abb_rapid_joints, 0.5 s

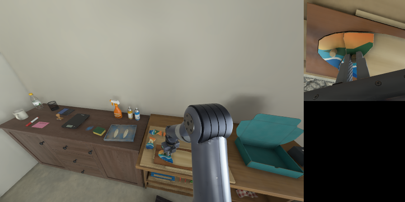R joints -18 40 98 0 43 -14, 455 129 47, 0 0 -100, 53 -85 0, 11. Torso joints 534. Base. Camera 29 171 732, 84 16 -52, 19 -98 0
MoveAbsJ [-18.1,39.6,97.7,-0.1,42.6,-14.0], vmax, fine, tool0;
g_MoveTo 10.7;
Set_torso [533.5];
Set_base [0.0,0.0,0.0];

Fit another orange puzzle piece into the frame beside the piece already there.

MoveAbsJ [-18.3,40.3,97.6,-0.2,42.0,-13.9], vmax, fine, tool0;
g_MoveTo 28.7;
Set_base [-0.1,0.0,0.0];
